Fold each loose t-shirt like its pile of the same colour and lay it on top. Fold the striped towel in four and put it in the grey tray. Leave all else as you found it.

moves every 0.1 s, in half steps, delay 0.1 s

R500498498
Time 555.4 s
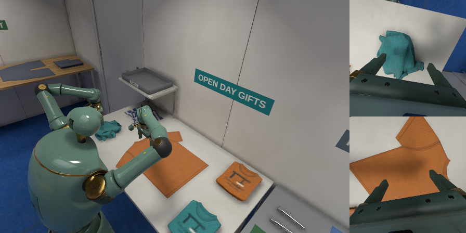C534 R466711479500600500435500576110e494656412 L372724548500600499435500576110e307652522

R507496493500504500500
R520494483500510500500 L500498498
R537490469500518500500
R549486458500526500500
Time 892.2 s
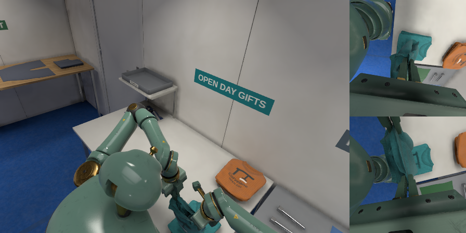C534 R531686350487594532572487568006e587634278 L511687371519598499572486568005e464625434

hold
hold
hold
hold
hold
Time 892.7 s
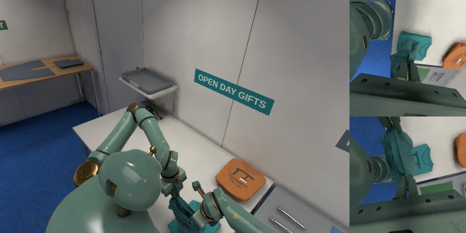C534 R531686350487594532572487568006e587634278 L511687371519598499572487568005e464625434

hold
R495500495496500502500 L495500495496500502500
R491502491493500507500 L489502491493500507500
R486504488489498511500 L484504488489498511500
R484504484486498514500 L482506484486498516500
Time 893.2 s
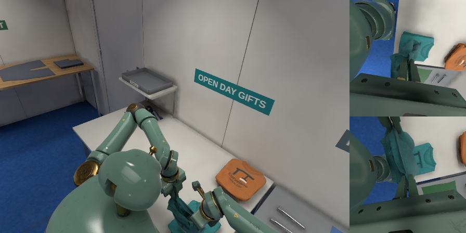C534 R530686349484595528572492569006e587635279 L510687370516599495572491568005e464626434

R482508482482498516500 L481508480482498518500
R480510482482498518500 L479510480480498521500
R482512482482498518500 L479510480482498520500
R482512482480500519500 L482512482482498518500
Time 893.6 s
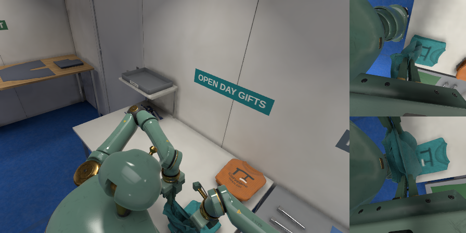C534 R526688345472595516571509570006e587638280 L506689366503599483571510569005e464630435

R484514482480500519500 L482516482480498519500
R484518484482498518500 L482518484480498519500
R486520486482498518500 L484520484482500518500
R488520485484498516500 L488520485484500516500
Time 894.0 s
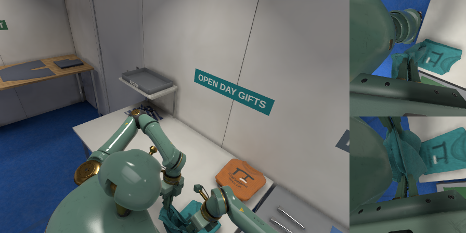C534 R523691342459591503568528568006e588643281 L502693363490595470568529568005e465636437

R491518489488498514500 L491516489488498514500
R493512493491500509500 L493512493491498509500
R495506495495500505500 L495506495495500505500
hold
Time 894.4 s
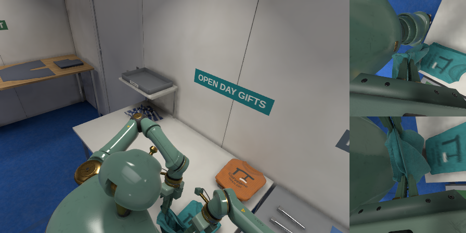C534 R521695340451587495565540565006e588647282 L500696360482591462564540565005e466642438

hold
hold
hold
hold
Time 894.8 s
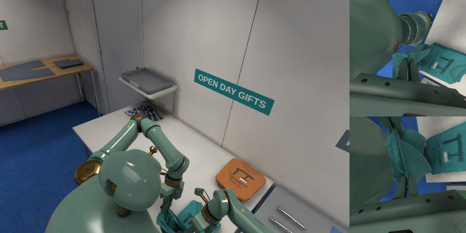C534 R521695340451587494564541565006e589648282 L500696360482591462564541565005e466642438

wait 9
R491504489 L489504489
R481512480498500502500 L480512482498500502500
R484524482496500502500 L484524484496500502500
R495534493496500502500 L493532493495500505500
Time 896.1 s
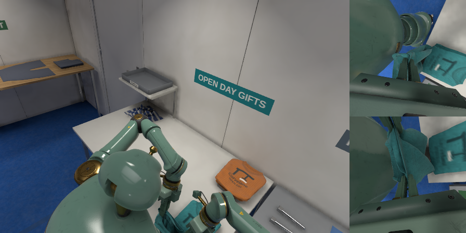C534 R519697337450586494564542564006e589649282 L498698358481590461564542565005e466643438

R511530509497500504500 L509528509495500505500
R525518525495500505500 L525518525497500504500
R537510536495500505500 L537510538497500504500
R542506545497500504500 L542506545497500504500
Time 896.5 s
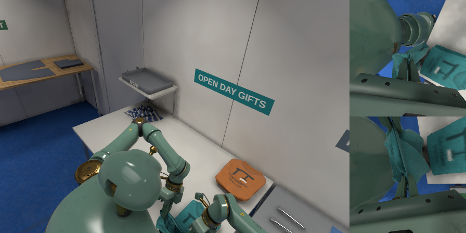C534 R522702340447584491563546563006e589652283 L501704361478588458563546563005e466648438

R542508545497500504500 L542508545495500505500
R539512541495500505500 L539510541495500505500
R537518538495500505500 L539516540495500505500
R537522538495500505500 L537522538495500505500
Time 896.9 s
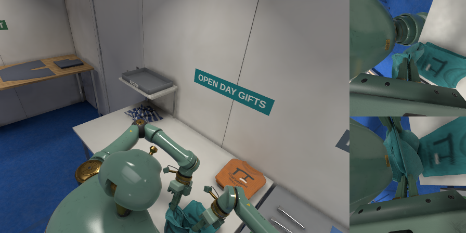C534 R531705350444582488561551561006e588653288 L510706370474585455561551561005e466651439

R537528536493500505500 L535526536495498507500
R534530534493500505500 L534528534495498507500
R532532534495500505500 L534532534493500505500
R532534532495500507500 L532532532493500505500
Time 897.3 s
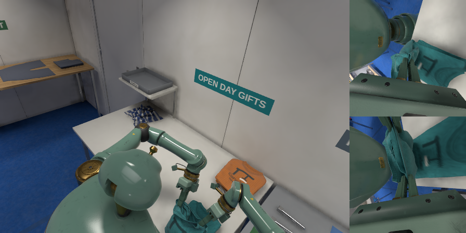C534 R539711358440579483558557559006e586656295 L518712378470582451558557559005e469656437

R530534531495500507500 L532534532495500505500
R530534531495500505500 L532534530495500505500
R530536531495500505500 L530536529495500507500
R528540529495500505500 L528538529495500507500
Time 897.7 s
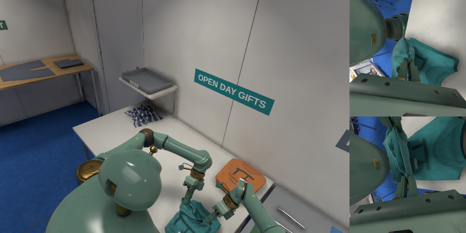C534 R546718365437575480555562556006e584660304 L525720385467578446556562555005e474661434

R525538525495500505500 L527536527495500505500
R523536523494500503500 L523534523496498502500
R518530518496500502500 L518528518498498502500
R512522513498500502500 L514522512498500502500
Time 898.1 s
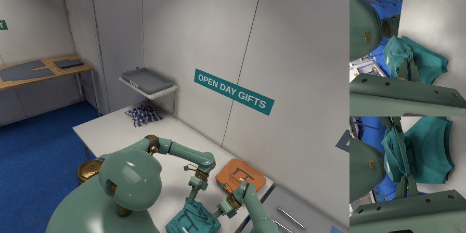C534 R551726370434571477553566553006e578664313 L530728391464574444553566553005e480667429

R507512505 L507512507
R502504502
hold
hold
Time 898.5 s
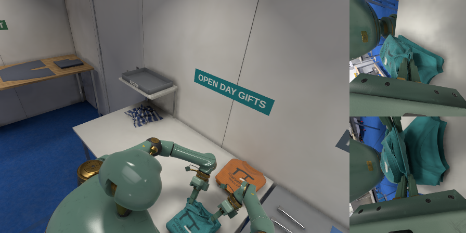C534 R553729372433571476552567553006e576667317 L532730392463574443553567553005e482669427

hold
hold
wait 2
R500502500 L500502500498498500500e498516498
R500506500498502500500 L502508500e498522496
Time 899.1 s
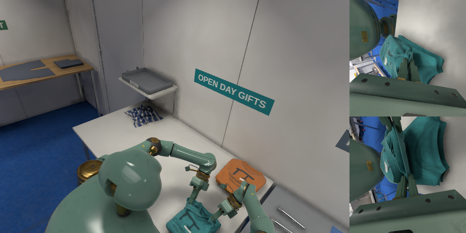C534 R553729372433571476552567553006e576667317 L532730392463574443553567553005e482669427

R500510500 L502510502496498500500e499522494
R502510500 L502510502e499516494
R502510500 L502508500498498500500e498516496
R500510500498500502500 L500508500498498500500e498518496
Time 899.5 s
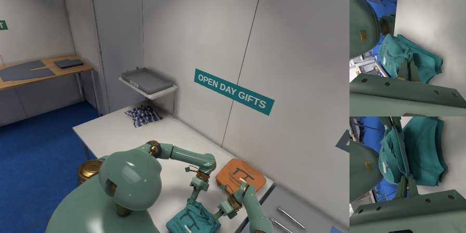C534 R553731372433570476552567552006e575668318 L532732393464572441552568552005e482673426

L500506502498498500500
R500500500 L500502500
hold
hold
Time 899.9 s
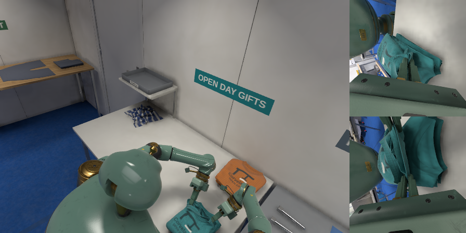C534 R553732372432570476552568552006e574669319 L532733393465572440551569552005e482676425

hold
R500500502500500498505 L500500502500500498514
R502500502502500498508 L502500502502500498509
R502502502 L502502502
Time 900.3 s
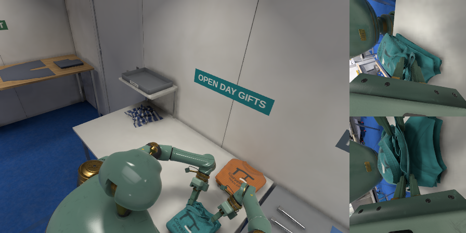C534 R553732372433570476552568552014e574669319 L533733393465572440552568552019e482676425

R504502501502500500508 L504502501502500498503
R502502504 L504502503
R502500504502500498500
hold
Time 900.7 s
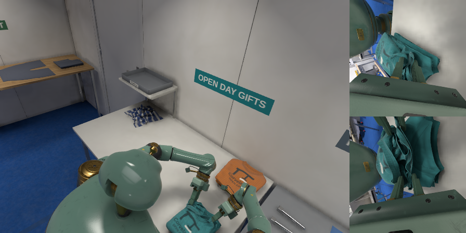C534 R554733373433571477552567552022e574669320 L534734394466573441552567553022e482676425

hold
hold
L500500500
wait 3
R507500507502500498500 L507498507504500498500
